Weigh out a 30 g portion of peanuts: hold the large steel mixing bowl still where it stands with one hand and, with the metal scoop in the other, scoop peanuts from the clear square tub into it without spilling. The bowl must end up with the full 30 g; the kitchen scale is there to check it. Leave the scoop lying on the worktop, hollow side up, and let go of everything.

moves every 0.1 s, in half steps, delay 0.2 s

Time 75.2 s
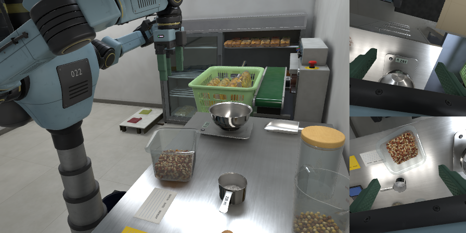C523 R494549439499600500539500592110e443507386 L494564524500600500539500592110e459531587

hold
R500504500 L500504500
R500516500e500516500 L500516500e500516500
R500532500e500534500 L500532500e500534500
R500546500e500544500 L500546500e500544500
R500554500e501548498 L500554500e499548502
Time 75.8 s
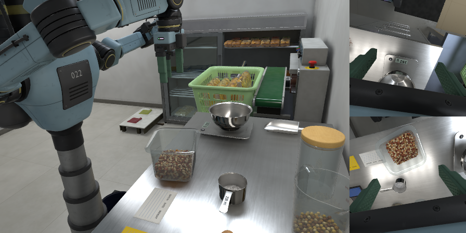C523 R494550439500600500539500592110e443508386 L494566524500600499539500592110e459532587

R500550500e501548498 L500550500e499548502
R500544500e500544500 L500544500e500544500
R500544500e500542500 L500544500e500542500
R500542500e500542500 L500542500e500542500
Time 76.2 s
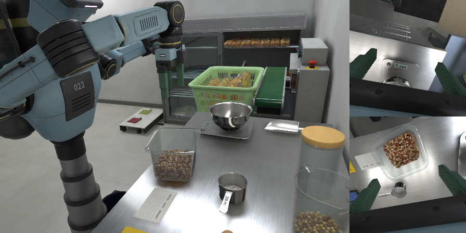C523 R494562439499600500539500592110e443519386 L494578524500600499539500592110e459542587

R500540500e500542500 L500540500e500542500
R500536500e499538502 L500534500e500540500
R500526500e499532504 L500524500e501532498
hold
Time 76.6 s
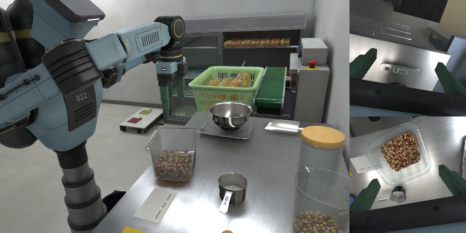C523 R494572439499600500539500592110e443528386 L494587524500600500539500592110e459552587

hold
hold
R500502500
hold
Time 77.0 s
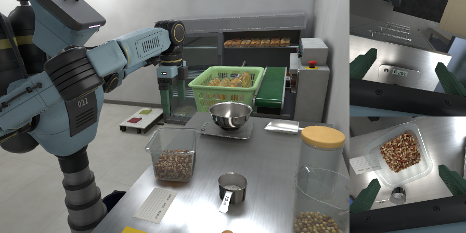C523 R494573439499600500539500592110e443532386 L494589524500600500539500592110e459555587

hold
hold
Le504510500
hold
hold
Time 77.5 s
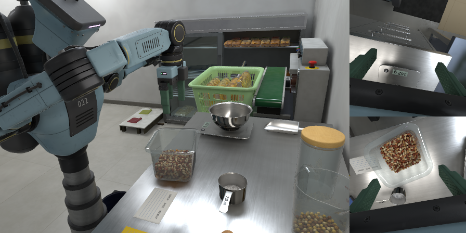C523 R494574439499600500539500592110e443532386 L494589524500600500539500592110e459556587

Le504510501
hold
hold
Le504508500
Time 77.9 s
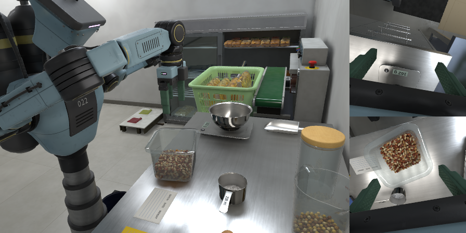C523 R494574439499600500539500592110e443532386 L494589524500600500539500592110e460558586

L500500500
hold
Re501500498 Le503508499
hold
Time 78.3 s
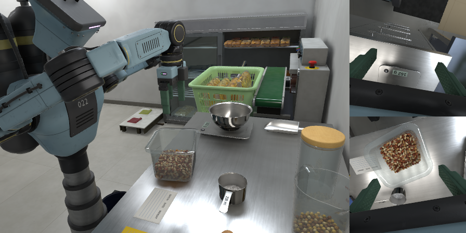C523 R494574439499600500539500592110e443532386 L494589524500600499539500592110e461559586

hold
Le504506500
hold
Re501500498 L500500500e505512498
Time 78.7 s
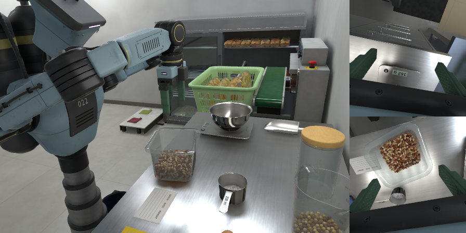C523 R494574439499600500539500592110e443532386 L494589524500600499539501592110e461560586

Le506512500
L499502502500500500460
L504502500500496500460
L512498496498492499460
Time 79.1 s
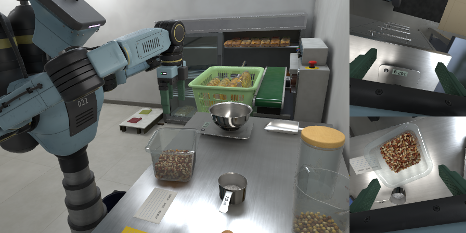C523 R494574439499600500539500592110e443532386 L494589524500600499539501592110e462562586

L521498489494484500460
L531498486490476498460
L538498485490470498470
L543498483488468497500
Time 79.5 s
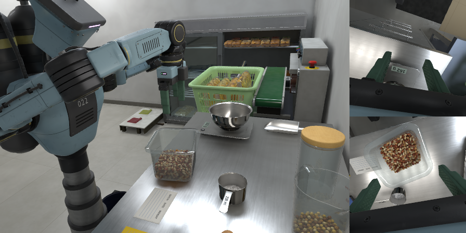C523 R494574439499600500539500592110e443532386 L497589523500600497532503595060e463562585

L546498482487468499500
L548496482487466499500
L548496482488464497500
L546496482488466497500
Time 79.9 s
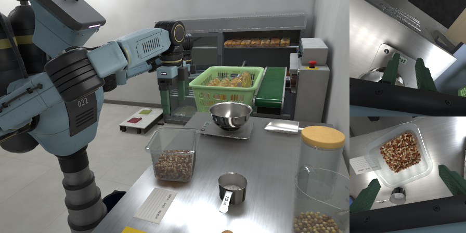C523 R494574439499600500539500592110e443532386 L507589518503599488506512599030e467563583

L545498483488466497500e517510490
L545498483486466497500
L548498482488466497500
L548496482488466497500
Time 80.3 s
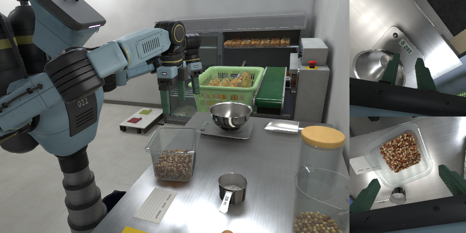C523 R494574439499600500539500592110e443532386 L518588515508598480480521596030e470564580

L548496482487466499500
L545496483487466499500
L547496484486466497500
L547496484486466497500
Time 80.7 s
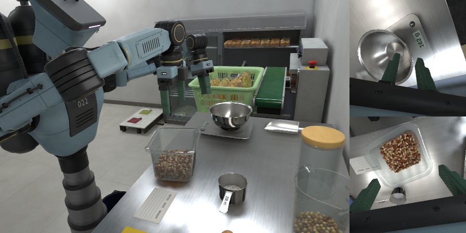C523 R494574439499600500539500592110e443532386 L528587511515595474456530585030e474565577

L549494485488466497500
L548494482488466497500
L547496484488466497500
L547496484488466497500
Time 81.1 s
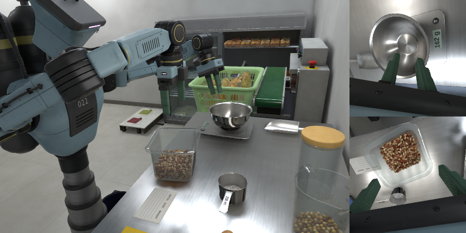C523 R494574439499600500539500592110e443532386 L539586507523592470436538567030e478566573

L547496484488466497500
L547496484488466497500
L549496485486466497500
L548496487486466497500
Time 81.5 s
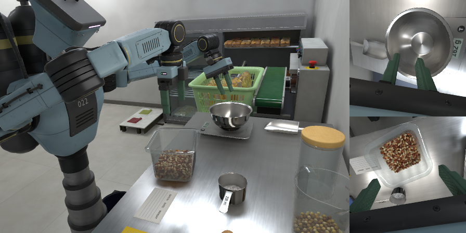C523 R494574439499600500539500592110e443532386 L549585504532589469422544545030e482567569

L546498486488466497500
L547500484488466497500
L548504482488468497500
L546512482488466497500
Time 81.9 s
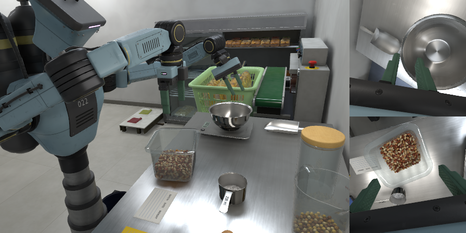C523 R494574439499600500539500592110e443532386 L560585500541586470414548519030e485568563

L547516480488466497500
L547518480488466497500
L545520479488466497500
L545520479488466497500
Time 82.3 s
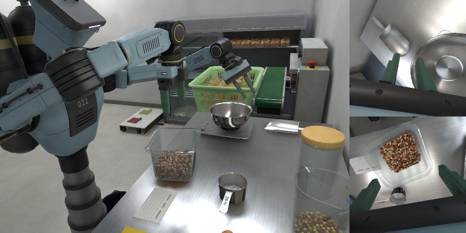C523 R494574439499600500539500592110e443532386 L570587496550583474413549491030e490569557

L547518480486466497500
L547518480486466497500
L545520479487466499500
L545520479488466497500
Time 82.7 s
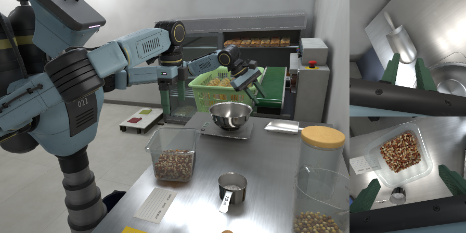C523 R494574439499600500539500592110e443532386 L579591492556580479419548468030e493572548

L544518481488466497500
L544520481488466497500e512496447
L543526483488468497500e511500444
L541530484488468497500e509526428
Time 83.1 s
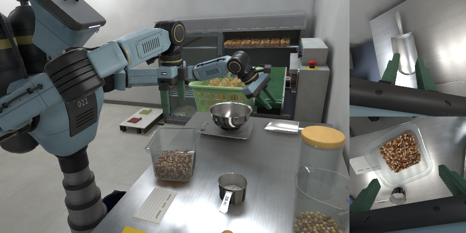C523 R494574439499600500539500592110e443532386 L590596487561578488432543440030e497573537

L536538486488470497500e499554420
L527544491491472496500e498552424
L518540498494478498500e495536442
L512528498496486499500e495520459
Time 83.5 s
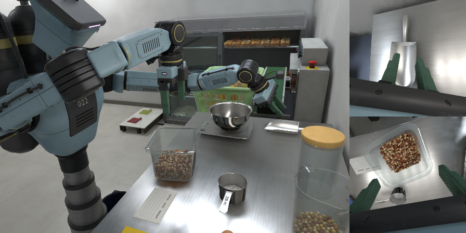C523 R494574439499600500539500592110e443532386 L598603484564577494447538424030e499578522

L506514500498494499500e497508481
Le498504493
L500500500
hold
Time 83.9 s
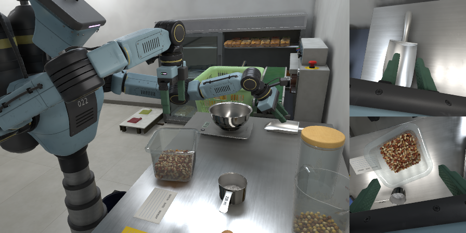C523 R494574439499600500539500592110e443532386 L601609484564577499456536417030e498583512

L500500500
L502506501
L502514501
L503524499
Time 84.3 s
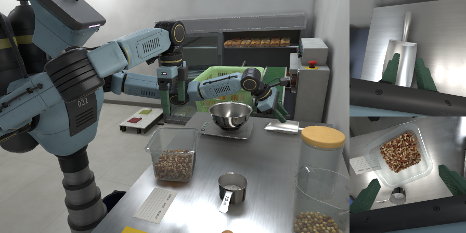C523 R494574439499600500539500592110e443532386 L601610483564576499456536418030e498583512

L505536498500498500500
L507542498
L505542498
L504536500
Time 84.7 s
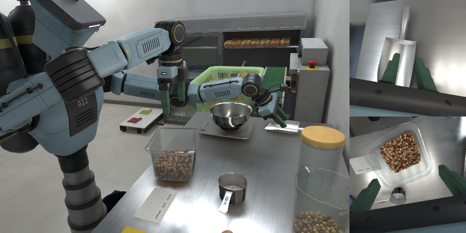C523 R494574439499600500539500592110e443532386 L602616483564577500457536417030e497584511

L503528499
L502518501
L500510500
L500504500
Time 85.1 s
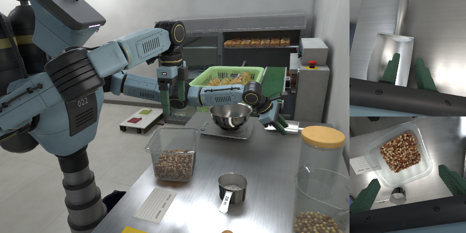C523 R494574439499600500539500592110e443532386 L602623483564577500457536417030e497586509

hold
L500500500500500500470
hold
hold
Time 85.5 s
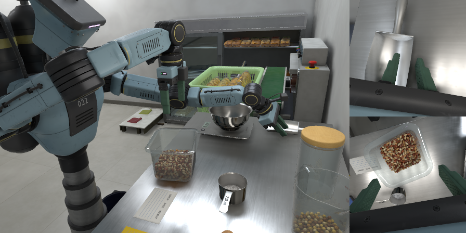C523 R494574439499600500539500592110e443532386 L602624483564576500457536417030e497586508

hold
hold
hold
R503498497502504501460 L500502500
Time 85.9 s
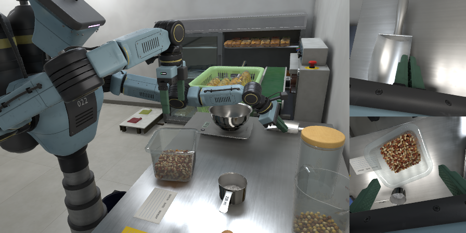C523 R493573439500600500539500592110e443532386 L602623483565576500457537417003e497586508

R507496492506510502460 L498490499
R510492485510516506460 L496470500
R512490481512522507460 L497446501
R514486480515528506473 L495430496501504498500
